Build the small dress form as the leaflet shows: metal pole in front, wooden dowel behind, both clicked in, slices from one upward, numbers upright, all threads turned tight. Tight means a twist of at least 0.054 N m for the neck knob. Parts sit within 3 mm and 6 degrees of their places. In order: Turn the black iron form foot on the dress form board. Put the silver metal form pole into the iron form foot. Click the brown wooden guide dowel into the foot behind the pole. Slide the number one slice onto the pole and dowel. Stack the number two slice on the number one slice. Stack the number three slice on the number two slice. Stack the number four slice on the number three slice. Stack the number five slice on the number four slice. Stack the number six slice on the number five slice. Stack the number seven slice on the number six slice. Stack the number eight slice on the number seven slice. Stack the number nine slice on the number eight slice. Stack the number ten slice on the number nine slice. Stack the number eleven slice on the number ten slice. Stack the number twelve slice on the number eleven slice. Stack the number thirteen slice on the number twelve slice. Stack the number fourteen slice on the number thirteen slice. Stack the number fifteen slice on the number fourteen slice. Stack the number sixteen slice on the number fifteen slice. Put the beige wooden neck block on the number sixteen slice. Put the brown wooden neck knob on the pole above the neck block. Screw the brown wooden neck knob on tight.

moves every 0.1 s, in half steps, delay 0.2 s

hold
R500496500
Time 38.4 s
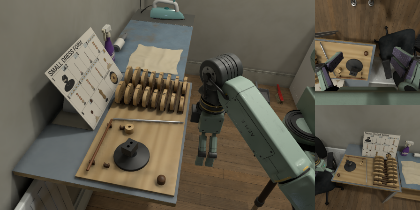C541 R539629362500600500492500400120e589611299

R500484500e500484500
R500476500e500474500
R500480500e501478498
hold
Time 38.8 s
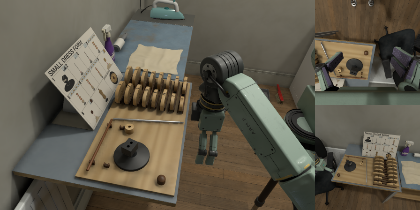C541 R539626362500600500492500400120e589608300

hold
R500500500
hold
hold
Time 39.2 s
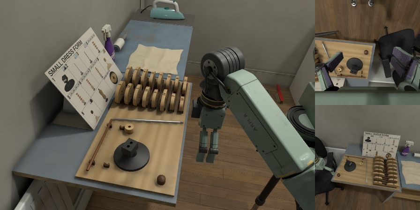C541 R539625362500600500492500400120e589607299

hold
B501497500
B501492500
B502487500
B503483500
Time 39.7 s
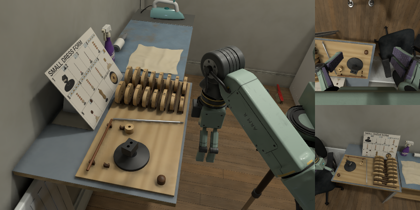C541 R539625363500600500492500400120e589607301

B504479500
B505475500
B506471500
B506468500
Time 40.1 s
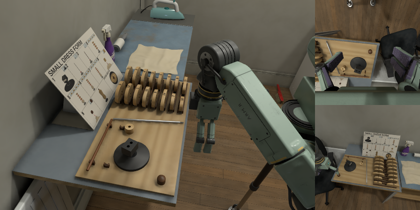C541 R538625372500600500492500400120e588607310

B506465500
B507463500
B507460500
B508458500
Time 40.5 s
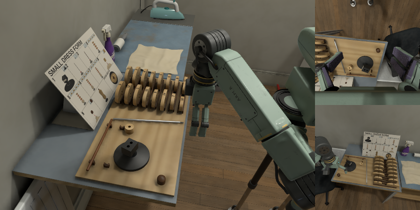C541 R537625387500600500492500400120e586607325

B508458500
B508457500
B508458500
B508459500
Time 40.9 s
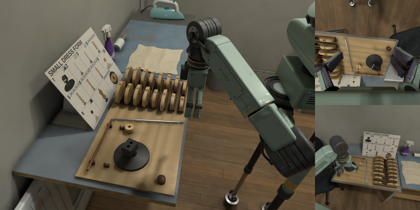C541 R534625407500600500492500400120e584607345

B507460500
B507460500
B507462500
B506466500
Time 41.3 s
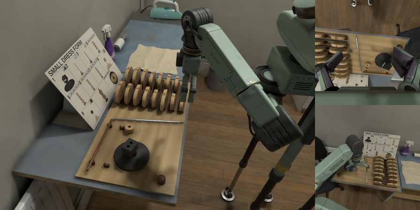C541 R533625425500600500492500400120e582607363

B506469500
B505472500
B504476500
B504480500
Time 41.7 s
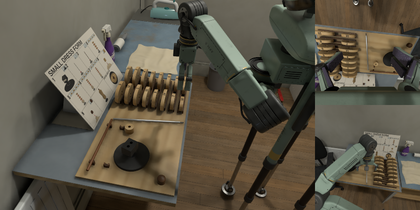C541 R531625440500600500492500400120e581607377

B503485500
B502489500
B501493500
hold
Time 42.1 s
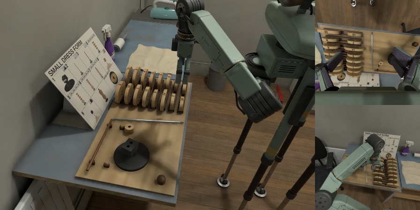C541 R530625447500600500492500400120e580607385

hold
R500498500500500500460
R501490507505500498460e512484502
R501480519513498498460e522472505
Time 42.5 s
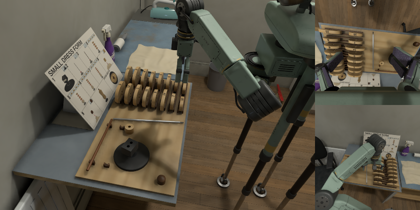C541 R530625447500600500492500400120e580607385

R502464533522498498460e510482506
R504450546531496497460e495496504
R508432555542496494464e486502504
R514416558550498489500e483506502
